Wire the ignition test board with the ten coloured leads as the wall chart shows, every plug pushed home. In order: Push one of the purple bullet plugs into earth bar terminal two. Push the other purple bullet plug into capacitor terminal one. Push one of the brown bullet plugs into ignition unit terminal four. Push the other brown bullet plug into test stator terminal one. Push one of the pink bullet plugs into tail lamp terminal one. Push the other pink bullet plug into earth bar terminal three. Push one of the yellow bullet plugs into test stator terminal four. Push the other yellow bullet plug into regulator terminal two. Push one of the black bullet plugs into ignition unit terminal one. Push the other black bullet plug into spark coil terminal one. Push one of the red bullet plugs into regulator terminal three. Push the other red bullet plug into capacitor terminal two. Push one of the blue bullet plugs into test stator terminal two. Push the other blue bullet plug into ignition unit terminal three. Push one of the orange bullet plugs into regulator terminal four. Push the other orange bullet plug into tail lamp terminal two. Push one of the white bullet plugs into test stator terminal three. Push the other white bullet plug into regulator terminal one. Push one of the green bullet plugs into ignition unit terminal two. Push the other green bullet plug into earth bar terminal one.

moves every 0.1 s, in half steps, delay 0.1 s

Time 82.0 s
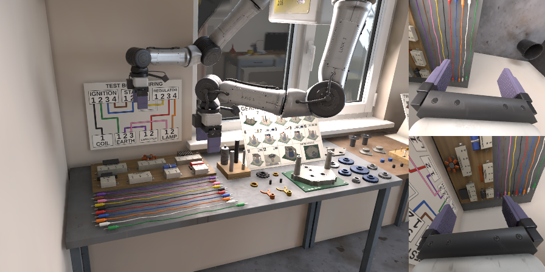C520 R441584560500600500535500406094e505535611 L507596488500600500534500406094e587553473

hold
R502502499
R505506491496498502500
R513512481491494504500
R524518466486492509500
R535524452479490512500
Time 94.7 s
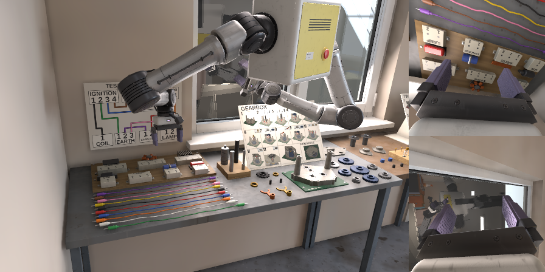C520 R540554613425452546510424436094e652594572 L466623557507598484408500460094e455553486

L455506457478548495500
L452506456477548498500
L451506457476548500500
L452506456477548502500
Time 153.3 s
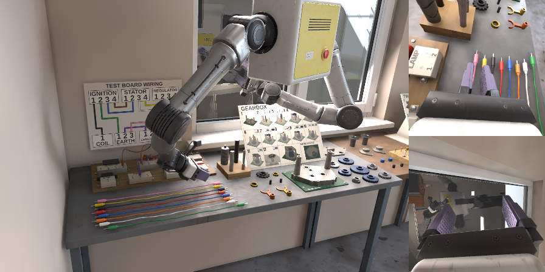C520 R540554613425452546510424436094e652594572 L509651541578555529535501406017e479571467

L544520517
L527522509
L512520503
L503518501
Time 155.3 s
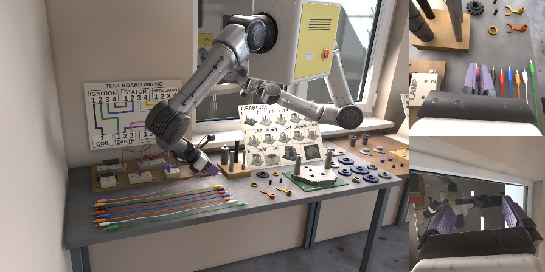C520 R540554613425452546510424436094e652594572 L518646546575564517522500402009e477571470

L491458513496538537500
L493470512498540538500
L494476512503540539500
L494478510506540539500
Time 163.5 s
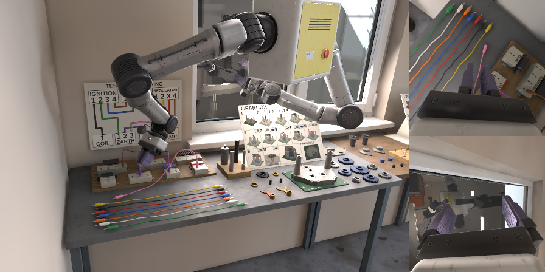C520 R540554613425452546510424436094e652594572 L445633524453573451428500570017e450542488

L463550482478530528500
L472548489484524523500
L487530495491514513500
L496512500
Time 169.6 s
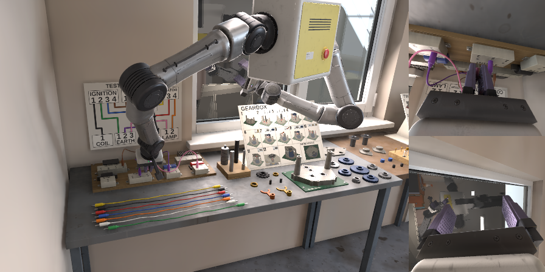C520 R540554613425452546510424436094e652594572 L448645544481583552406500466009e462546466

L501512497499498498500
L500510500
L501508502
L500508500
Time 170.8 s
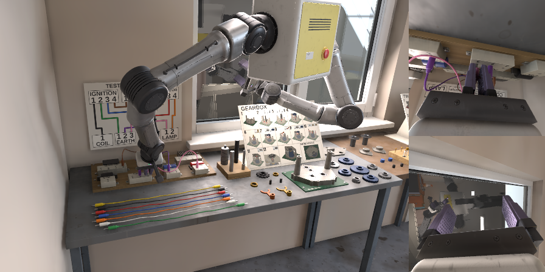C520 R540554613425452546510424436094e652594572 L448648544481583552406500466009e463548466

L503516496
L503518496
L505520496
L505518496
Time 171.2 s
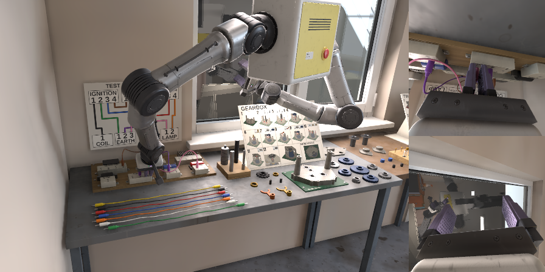C520 R540554613425452546510424436094e652594572 L448650544481583553406500466009e464549466

hold
hold
L501506497
L500500500497500499510
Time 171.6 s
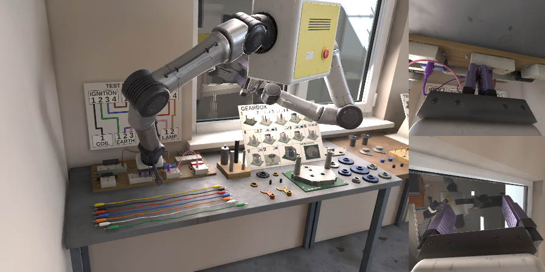C520 R540554613425452546510424436094e652594572 L448650544481583553406500466009e464550466

L500500500497500499508
hold
hold
hold
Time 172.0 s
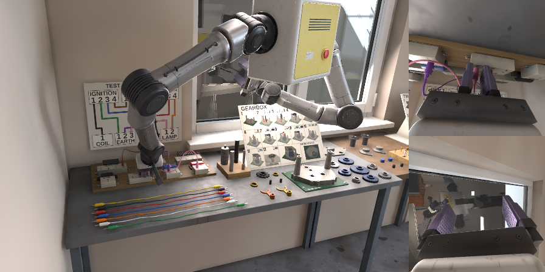C520 R540554613425452546510424436094e652594572 L448650544481583552406500466019e463550467

hold
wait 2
L502480495497502499500
L501460488496504500500
L496436482490510498500
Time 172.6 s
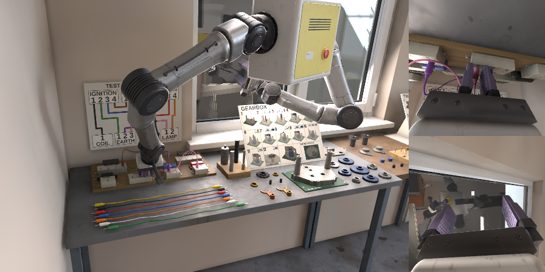C520 R540554613425452546510424436094e652594572 L449649544482584551406500466017e463548467

L496424478482518495500e480422485
L491422476475524494500
L492432470472530493500
L488450466468534493500
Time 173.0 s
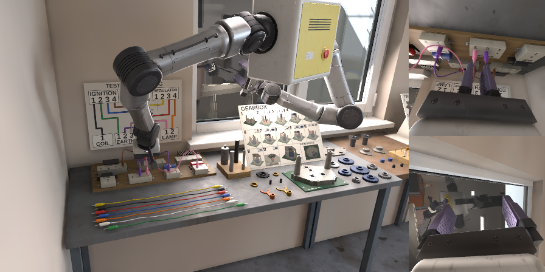C520 R540554613425452546510424436094e652594572 L447634539489590542403499477017e459533464

L486468460464538495500
L482484458461540497500
L479494457461540501500
L477500456461538506500
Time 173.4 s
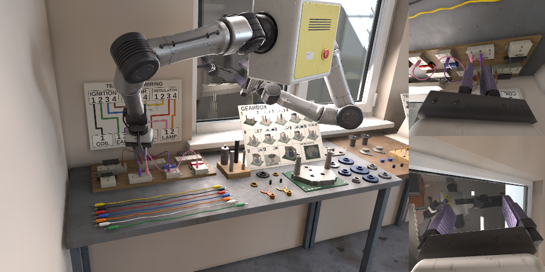C520 R540554613425452546510424436094e652594572 L444626531500598520400500503017e458526463

L474500455461538507500
L475500457462538509500
L474500459462538514500
L475508461463538515500
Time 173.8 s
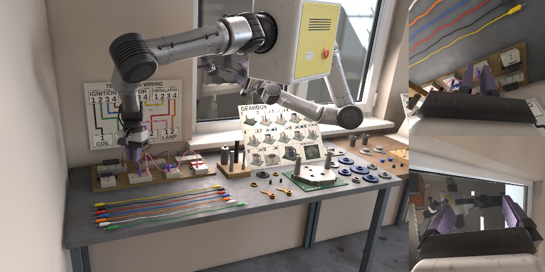C520 R540554613425452546510424436094e652594572 L439626521498600492405500531017e457527465

L476514463464538517500
L477522466466540521500
L480526472469540524500e490520525
L480530476470538525500e489522528
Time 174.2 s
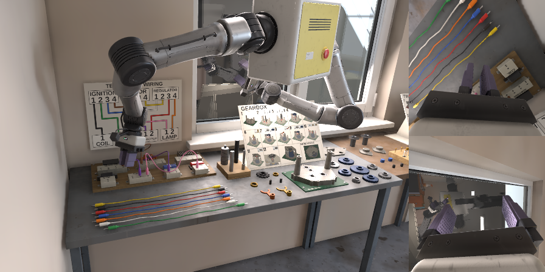C520 R540554613425452546510424436094e652594572 L434629513480593470418500557017e455530469

L478530477473538526500
L480532476474538530500
L480534476477538531500
L482540482480538532500
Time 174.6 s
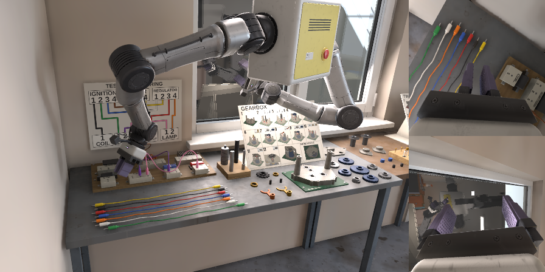C520 R540554613425452546510424436094e652594572 L430635508453579462437500578017e454536474

L481548484482536531500
L485552487485532529500
L489552492490526525500
L496536495494516516500
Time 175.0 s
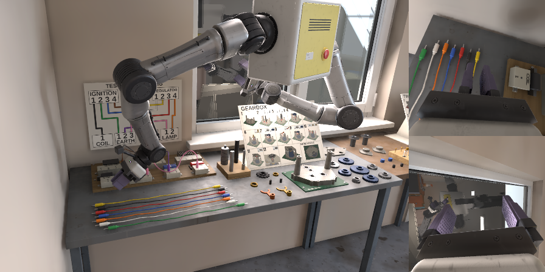C520 R540554613425452546510424436094e652594572 L426645505428561468459500591017e454546480

L499516498
hold
L499500498500500500500
L500500500
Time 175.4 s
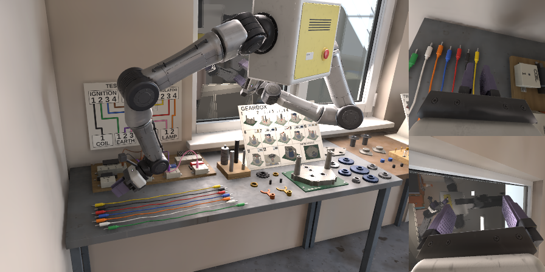C520 R540554613425452546510424436094e652594572 L425650504421555472466500594017e455551482

L487504495
L466508490
L448514483
L440518482e498504514
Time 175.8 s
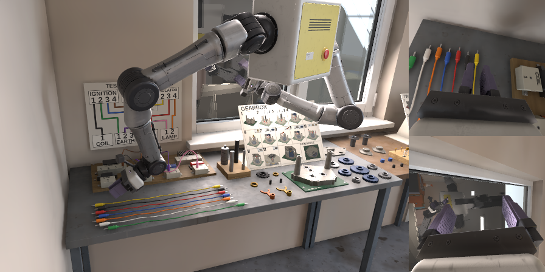C520 R540554613425452546510424436094e652594572 L422651503421555472466500594017e455551483

L451520486e499508516
L469520490e501512515
L486522493
L496518497
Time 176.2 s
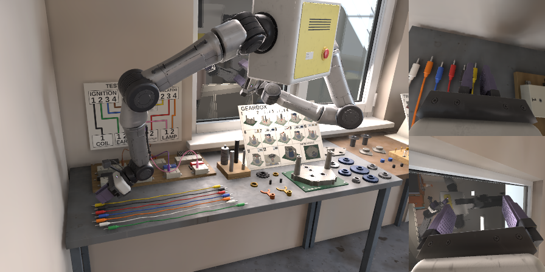C520 R540554613425452546510424436094e652594572 L412655500421554472466500594017e455553486

L500514500
L500510500
L500508500
hold
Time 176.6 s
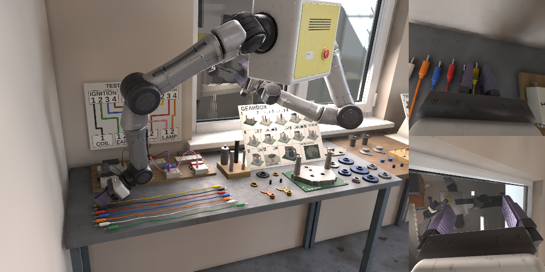C520 R540554613425452546510424436094e652594572 L411658499421555472466500594017e456555487

hold
L500502500500502500483
hold
L500502500500500500500
hold
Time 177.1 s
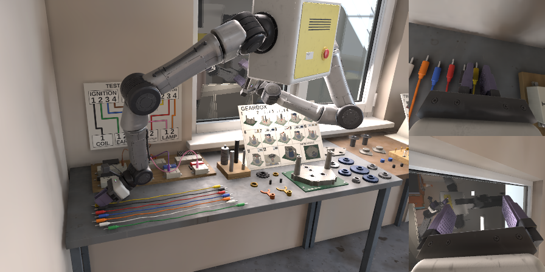C520 R540554613425452546510424436094e652594572 L411658499421554472467500594017e456556487

hold
hold
hold
hold
L504480505500496496500
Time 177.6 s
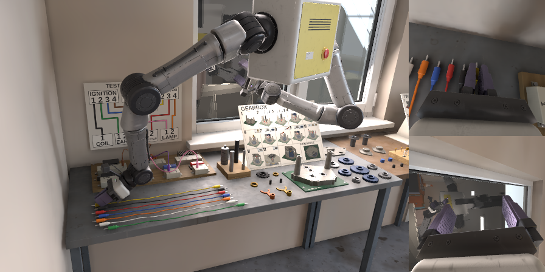C520 R540554613425452546510424436094e652594572 L411658500421554472466500594009e456556488

L508456512503492492500
L509424524507482483500
L513406536511474477500
L520400550516468473500
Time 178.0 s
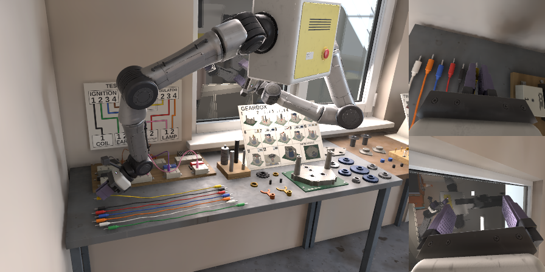C520 R540554613425452546510424436094e652594572 L413649502427560468460500592009e454548483

L528404560518464469500
L535418568522460467500
L537434573525460468500e489462501
L542448578527460469500
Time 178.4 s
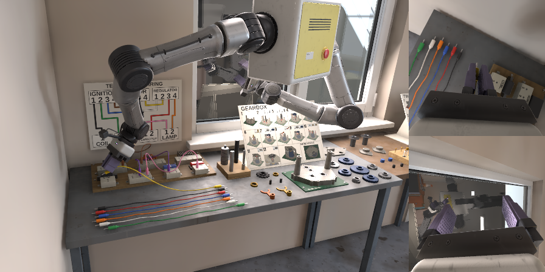C520 R540554613425452546510424436094e652594572 L418630514450578462438499579009e452534476

L544458579530460470500
L547470580532460474500
L548480581534460477500
L549488583534460479500
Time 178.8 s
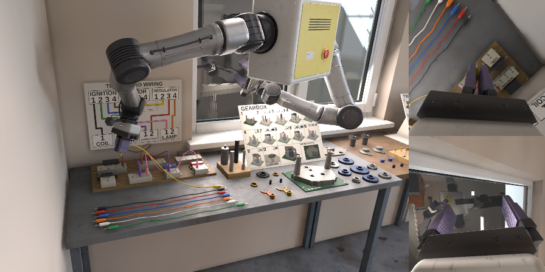C520 R540554613425452546510424436094e652594572 L427621530478593470418499558009e450531478

L550490582537460480500
L552492581539460484500
L553494579539460488500e497502508
L554494581540460490500e499508507
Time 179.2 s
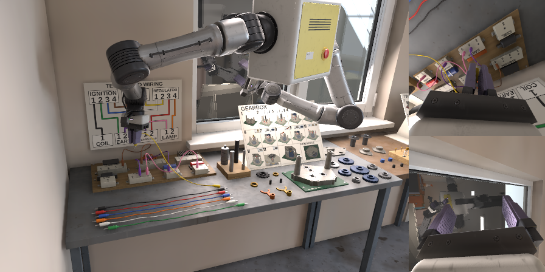C520 R540554613425452546510424436094e652594572 L438618548497600492405499532009e449532481

L554496581540460492500e502514504
L556508580540460496500
L555522578540460501500
L551550569541462503500
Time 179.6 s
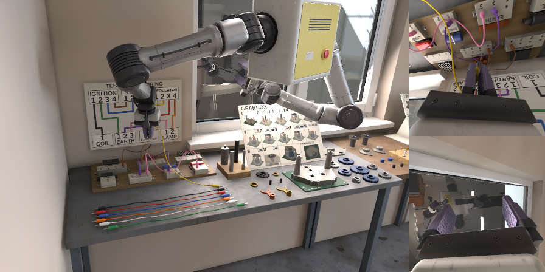C520 R540554613425452546510424436094e652594572 L449618565500598520400500502009e449535482

L544576554540462505500
L532594534535466508500
L519598516530472508500
L508584503520482506500
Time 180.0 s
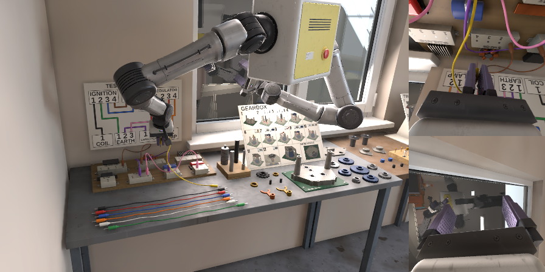C520 R540554613425452546510424436094e652594572 L458632576488589545403500475009e454550486

L505560496511490504500
L501532497
L499512498
hold
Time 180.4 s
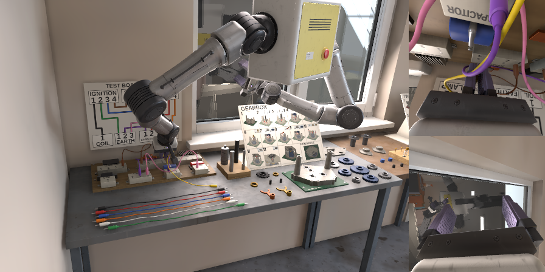C520 R540554613425452546510424436094e652594572 L460645577482584552406501466009e460561485

hold
hold
hold
hold
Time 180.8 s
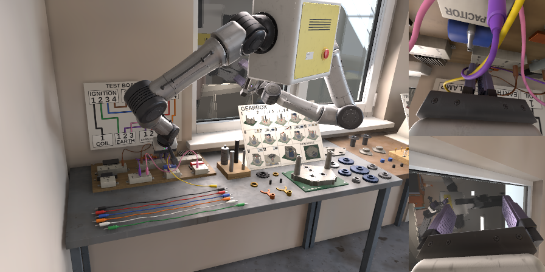C520 R540554613425452546510424436094e652594572 L459645577482584552406500466009e460561485

hold
hold
hold
hold
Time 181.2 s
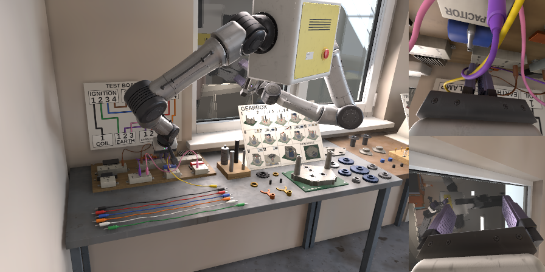C520 R540554613425452546510424436094e652594572 L459645577482584552406500466009e460561485

L498504501
L498508501
L498510501
L500510500
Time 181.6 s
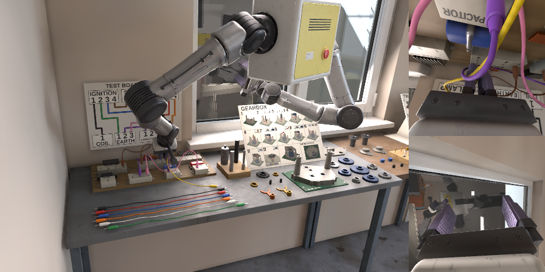C520 R540554613425452546510424436094e652594572 L459646577482584552406500466009e460561486

L500510500
L500508500
L500506500500498500500
hold
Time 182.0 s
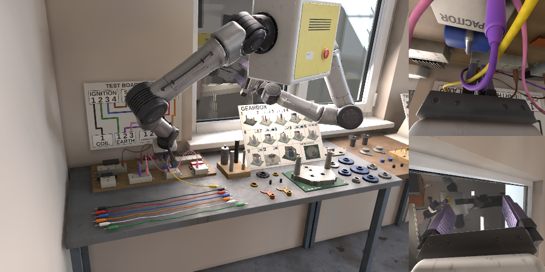C520 R540554613425452546510424436094e652594572 L459648577482583552406500466009e461562486

hold
hold
hold
hold
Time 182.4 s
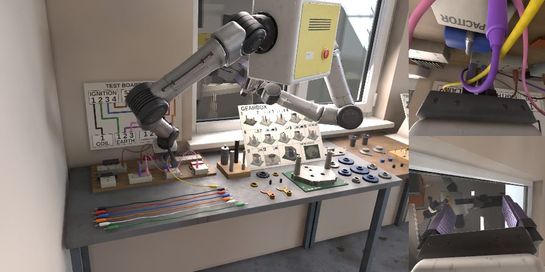C520 R540554613425452546510424436094e652594572 L459648577481583552406500466009e461563486

L500508500
L502512499
L501516497
L501516497
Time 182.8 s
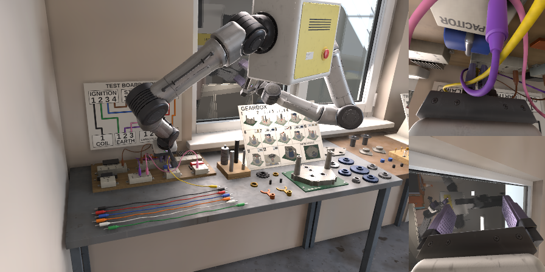C520 R540554613425452546510424436094e652594572 L459649577481583552406500466009e461563486

L501520497
L503520496
L503518496
hold
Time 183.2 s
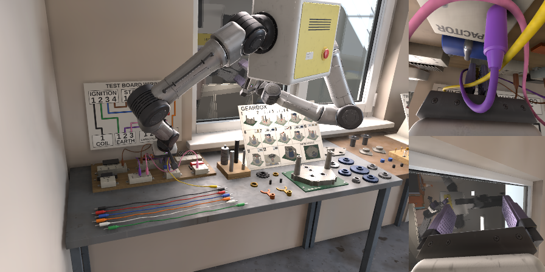C520 R540554613425452546510424436094e652594572 L459651577481583553406500466009e462564486

hold
L502506499
L500500500497500499510
L500500500497500499508
hold
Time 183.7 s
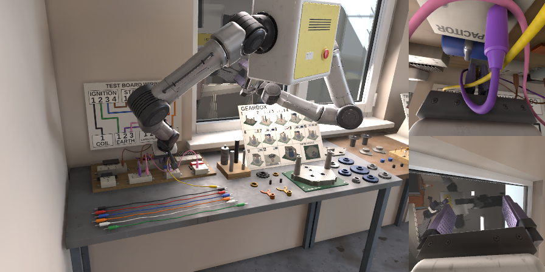C520 R540554613425452546510424436094e652594572 L459651577481583552406500466009e462564487

hold
hold
hold
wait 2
L503482496498498501500
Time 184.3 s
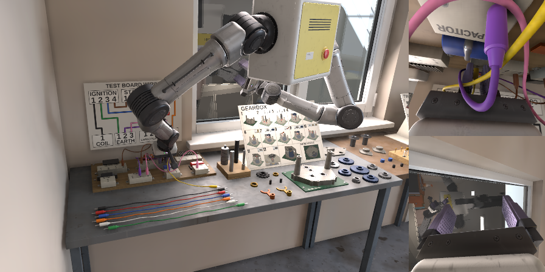C520 R540554613425452546510424436094e652594572 L459651577481584552406500466017e462564487

L506460490496496500500e486472489
L509436482489492496500
L511422477482484491500
L521420470473476486500
